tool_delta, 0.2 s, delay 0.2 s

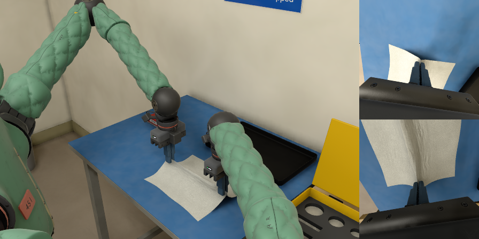R 96 691 839, 0 100 1, 73 -1 68, 2. L -61 690 1008, 0 100 0, 73 0 68, 2. Base. Camera 739, -2 48 88, 100 4 0

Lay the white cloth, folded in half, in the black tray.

R500505418501500500498 L499504418499500500498 B500500500
